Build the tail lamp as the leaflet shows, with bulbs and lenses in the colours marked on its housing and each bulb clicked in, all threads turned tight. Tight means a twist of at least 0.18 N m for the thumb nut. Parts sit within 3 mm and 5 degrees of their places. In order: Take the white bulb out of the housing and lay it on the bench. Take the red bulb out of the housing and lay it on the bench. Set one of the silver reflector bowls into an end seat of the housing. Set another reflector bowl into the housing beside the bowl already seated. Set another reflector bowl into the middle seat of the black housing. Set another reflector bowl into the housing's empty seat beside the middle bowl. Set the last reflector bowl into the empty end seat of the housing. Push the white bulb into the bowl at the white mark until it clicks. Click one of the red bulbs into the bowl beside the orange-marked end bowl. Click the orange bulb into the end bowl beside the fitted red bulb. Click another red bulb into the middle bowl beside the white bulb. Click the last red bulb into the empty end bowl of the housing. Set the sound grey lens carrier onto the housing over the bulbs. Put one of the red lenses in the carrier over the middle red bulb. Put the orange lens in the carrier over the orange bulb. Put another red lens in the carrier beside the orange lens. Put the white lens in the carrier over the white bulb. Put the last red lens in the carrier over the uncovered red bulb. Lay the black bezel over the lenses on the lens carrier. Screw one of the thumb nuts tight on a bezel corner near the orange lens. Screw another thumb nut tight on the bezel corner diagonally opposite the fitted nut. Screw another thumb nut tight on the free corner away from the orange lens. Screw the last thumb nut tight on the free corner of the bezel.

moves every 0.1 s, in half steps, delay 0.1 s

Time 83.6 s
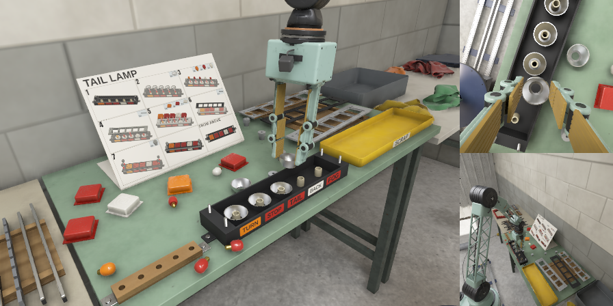C528 R532585411493600494427499568048e611411394

R529524498510526487500
R520538500507518490500
R510532500
hold
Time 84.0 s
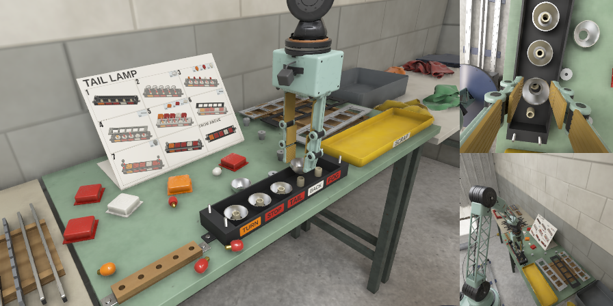C528 R536591411500600500437500578048e606413392

hold
hold
R500508500
R501518502
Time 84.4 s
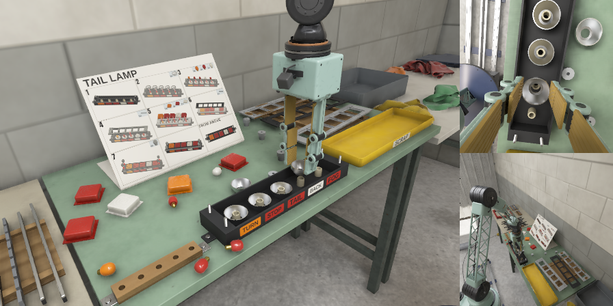C528 R536592411500600500437500578048e606413393

R500520503
R500516500
R500516500
R500518500
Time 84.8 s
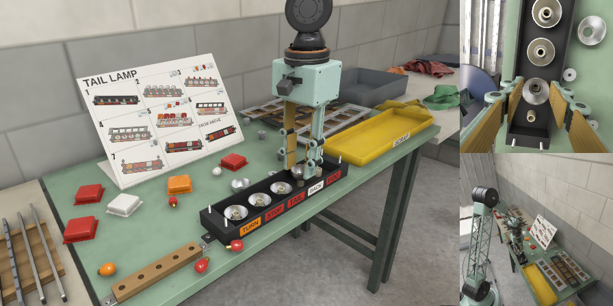C528 R536596411500600500437500578048e602415394

R500520500
R500520500
R500514500
hold
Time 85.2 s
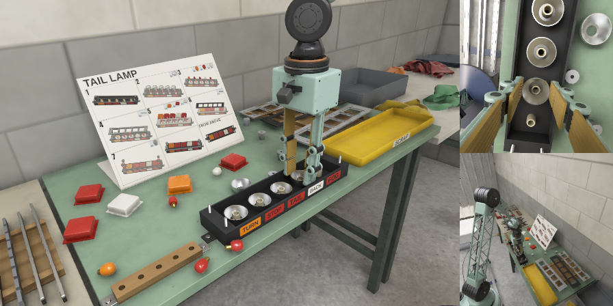C528 R536600411500600500437500578048e599416394

hold
hold
R500500500500500500510
R500500500500502500506
hold
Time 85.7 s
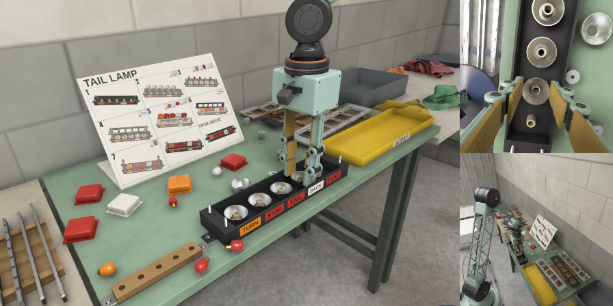C528 R536599411500600500438500578051e600416394

R500500500500500500500
R500496500
R497472500500498500500
R494448499500494500500
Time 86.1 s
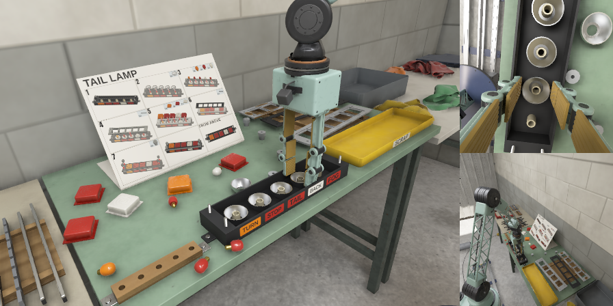C528 R536599411500600500438500578054e601415394

R484444499500482500500
R470460500500472500505
R462480499500464497500
R462494499500460497507
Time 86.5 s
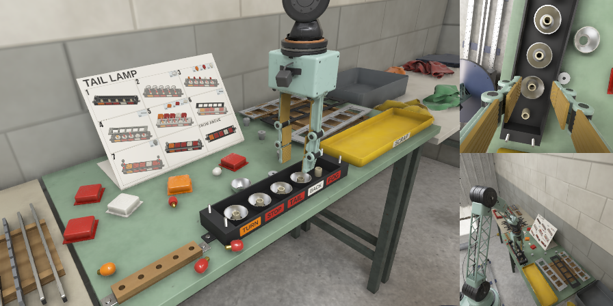C528 R532589411499600500427499568054e605413392

R459502499500460500500
R459502499498460501500
R462500499498460501500
R458500501501460502505
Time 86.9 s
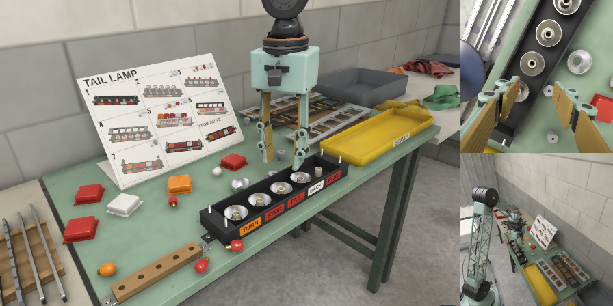C528 R524588411501600500410501544061e599416392

R460500500501460502500
R459500499500460503500
R460502500500462503500
R460500500501462502505
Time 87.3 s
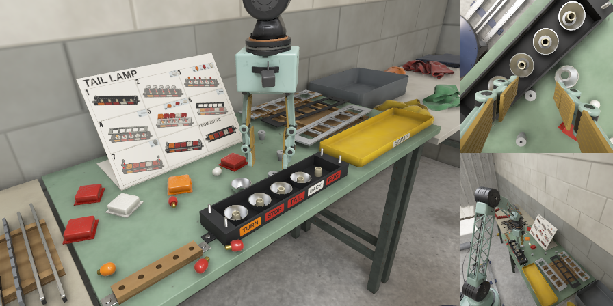C528 R515588411500600500401500516066e594419393

R459500499501462502500
R459500499498460501500
R460504500498460501500
R462510499501462502503
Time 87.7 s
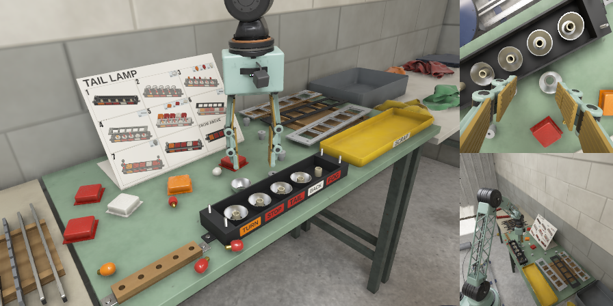C528 R507588410501600500401501487071e588422393

R470528497501470502500
R482542499501480502500
R490534503
R497510500500498503500
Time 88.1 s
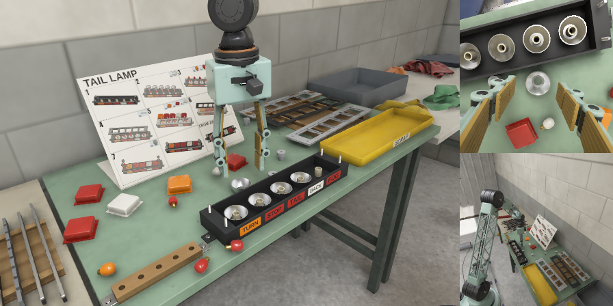C528 R501595410501600500405501468074e582426393

R500500500
hold
R500502500500500500495
R500514500
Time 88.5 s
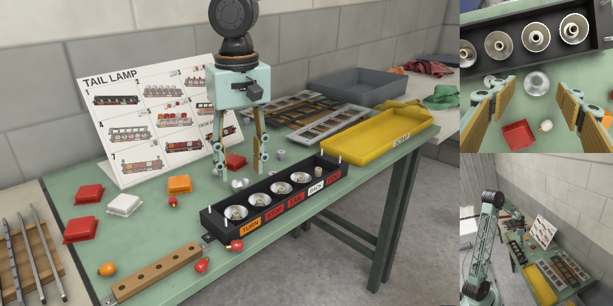C528 R501595410500600500405500468074e582426393

R501526502
R500532503
R501526502
R500516500
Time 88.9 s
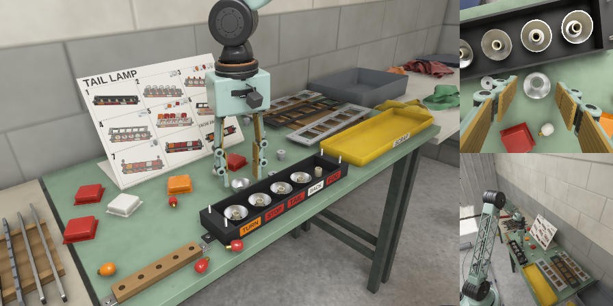C528 R501600411500600500405500468069e579429394

hold
hold
R502500499500500500476
hold
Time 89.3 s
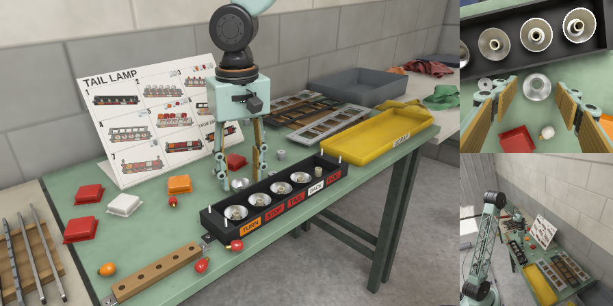C528 R501601410500600500405500468069e578429394

R500500500
hold
hold
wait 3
R502474499
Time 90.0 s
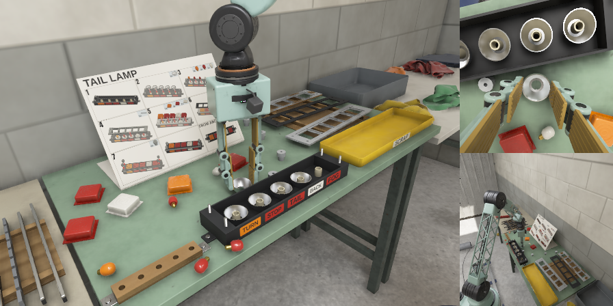C528 R501601410500600500405500468049e578429394

R506446501500504500500
R515424504500512500500
R526426508500520500500
R540444510499526498500
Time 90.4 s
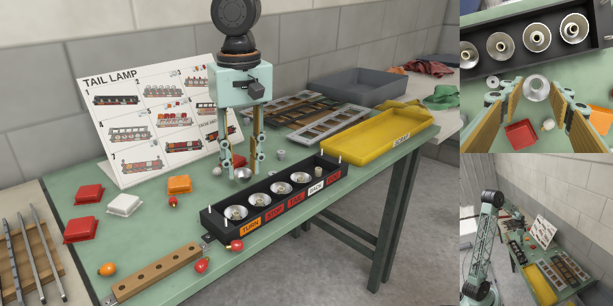C528 R503590411499600500404499473049e588422393

R548464511499532498500
R551484511499536498500
R552494513500536497500
R552500513500536497500
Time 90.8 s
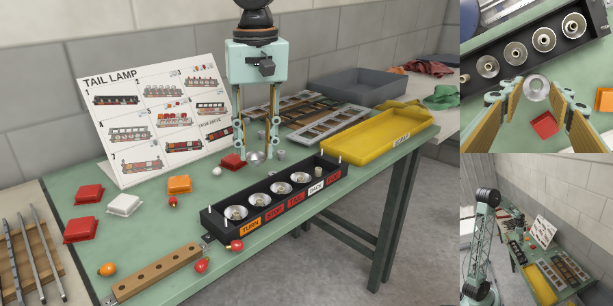C528 R513583413499600500400499497049e598417393

R552502513500538497500
R554498512500538497500
R555500513500538500500
R555500513499538498500
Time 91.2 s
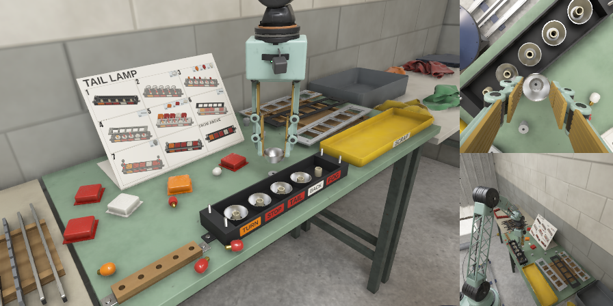C528 R524584416499600500403499524049e605414394

R554498512500536497500
R552500513500536497500
R554500512500538497500
R554500515500538497500
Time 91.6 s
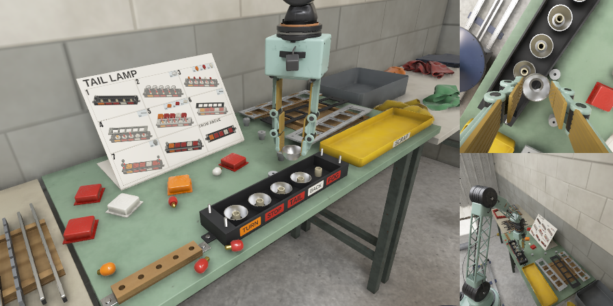C528 R535583419499600500413499549049e612411395

R552502513500536497500
R554506515500536497500
R551516511502536499500
R540534510502528499500
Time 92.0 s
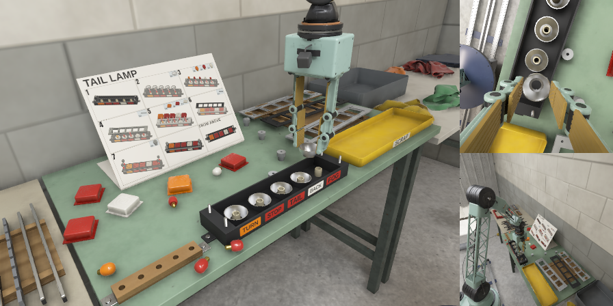C528 R547585422499600500429500571049e618409396

R524544505500516497500
R510534503500506497500
hold
hold
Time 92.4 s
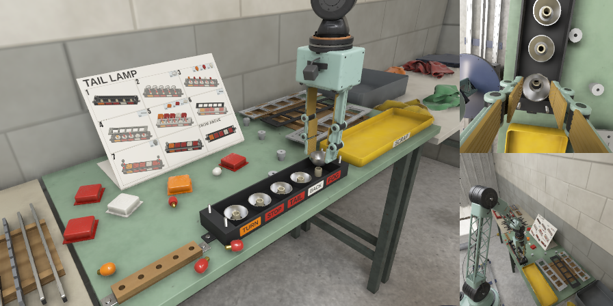C528 R551592423500600500438500578049e614410398

hold
R497508500
R497516500
R498520501
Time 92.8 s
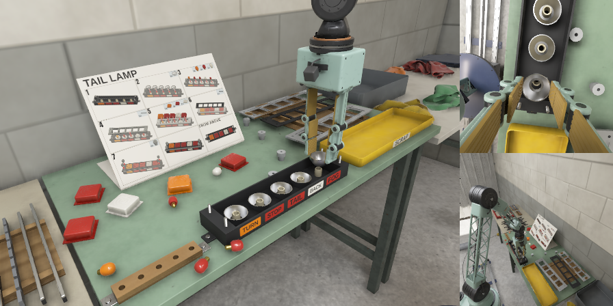C528 R551592423500600500437500578049e613411398

R502516499
R502516499
R500518500
R500522500
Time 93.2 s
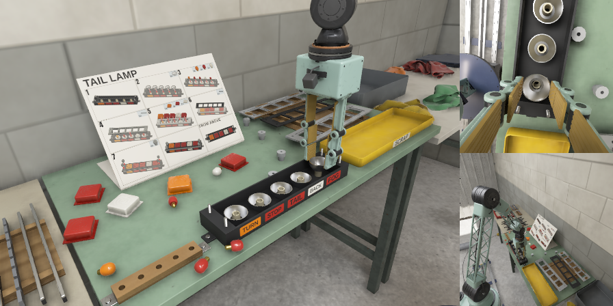C528 R551596423500600500437500578048e610412399

R500522500
R500514500
hold
hold
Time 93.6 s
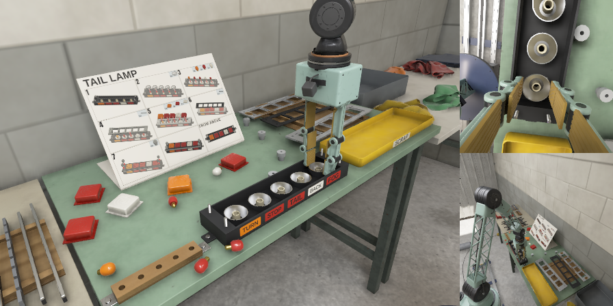C528 R551600423500600500437500578048e607414400

R500498500500500500510
R500500500500500500505
hold
hold
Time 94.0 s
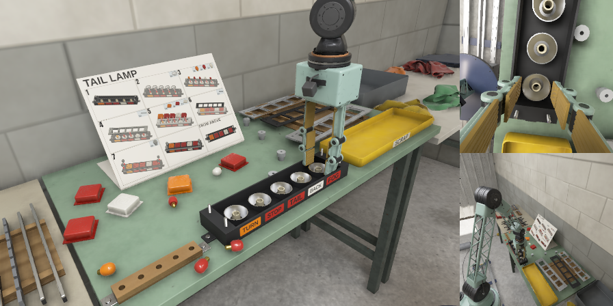C528 R551599423500600500437500578059e607413400

hold
hold
R500496500
R497474500
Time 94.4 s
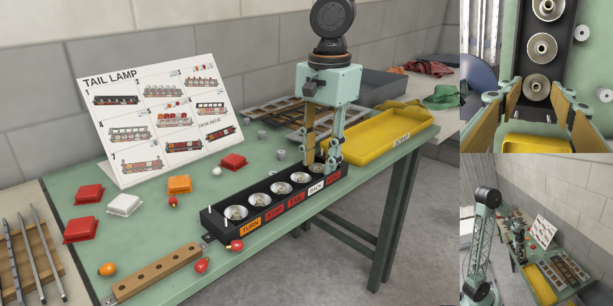C528 R551599423500600500437500578054e608413400

R493452500503498498500
R468446501507494490500
R440456503514490482500
R418478507519488476500
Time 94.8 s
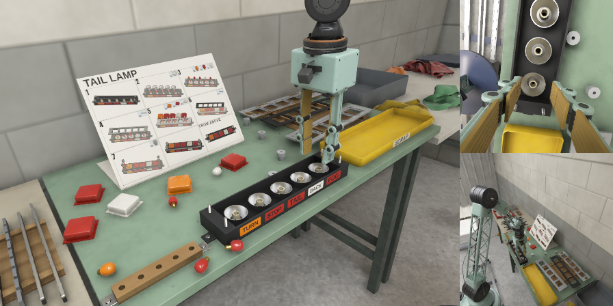C528 R543589423507599507434500575054e609412396

R412490506523486475500
R408502507525484476500
R408502504525484476500
R409502506526484478500
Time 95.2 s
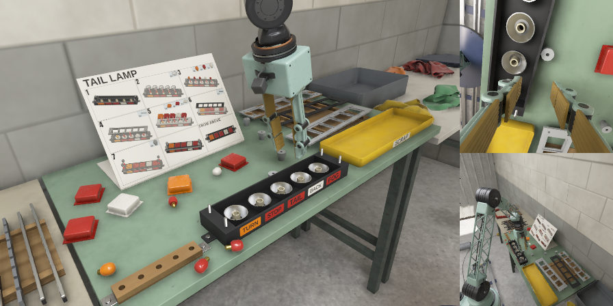C528 R527588424522595522427501568054e588422391

R408502507529484478500
R408502507530482480500
R405504507531482481500
R408502507531482481500
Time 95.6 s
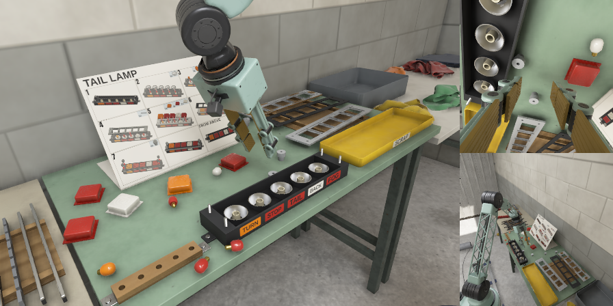C528 R506588425533584544419501559054e567436384

R408502504531482481500
R408506507532482483500
R412514506532482486500
R432528503524484489500
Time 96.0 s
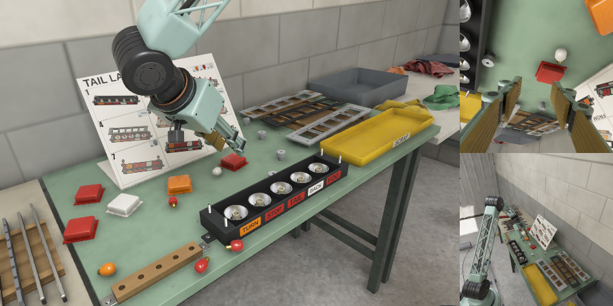C528 R489589426537571560414501551054e549453375

R457540503518490494500
R480530503510494497500
hold
R500500500
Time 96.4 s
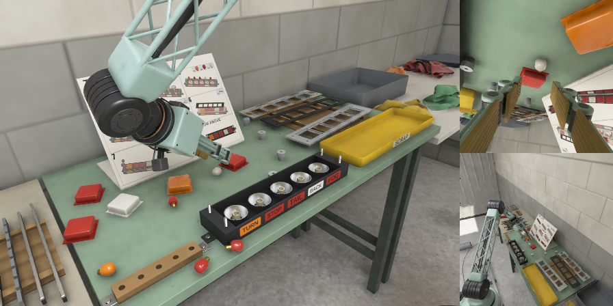C528 R484594427537564567412501548054e542462372

hold
R498502501501498502500
hold
R500512500500498500485
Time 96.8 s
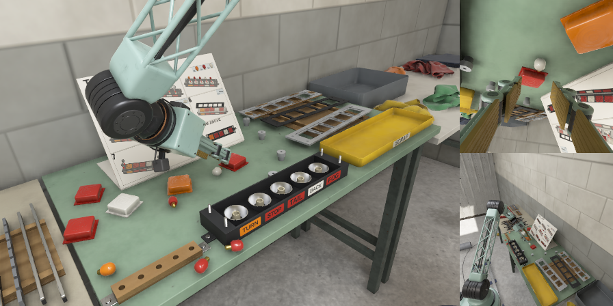C528 R484594427536564568412500547054e542462372

R500530500
R500544500500498500500
R500546500
R500536500
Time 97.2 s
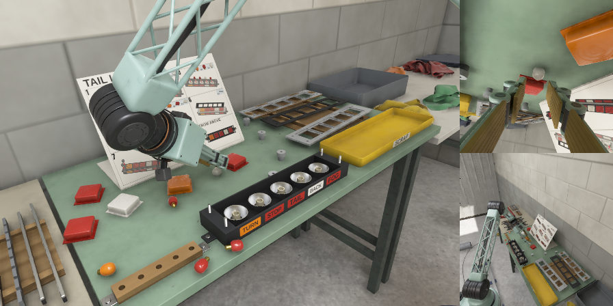C528 R484602427535564568411500546039e539466372

R498522501
R500508500
hold
hold
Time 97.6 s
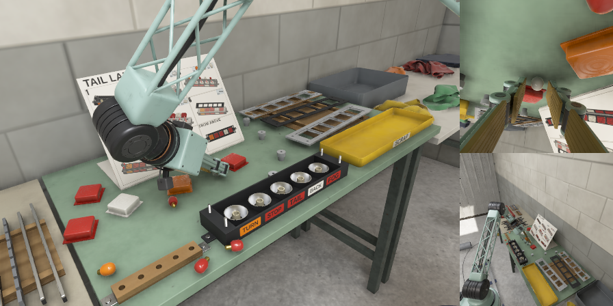C528 R484605427535564568411500546039e538468371

hold
R500500500500500500476
hold
hold
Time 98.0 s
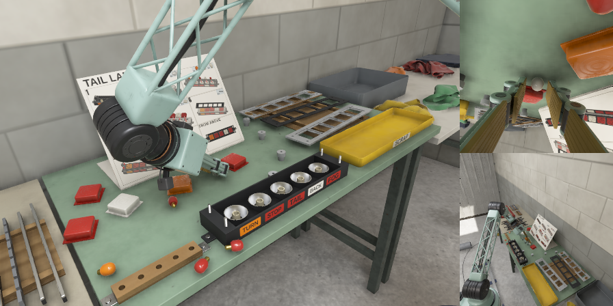C528 R484605427535564568411500546020e538467371

hold
hold
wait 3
R501472502498500501500
R504444499497500502500
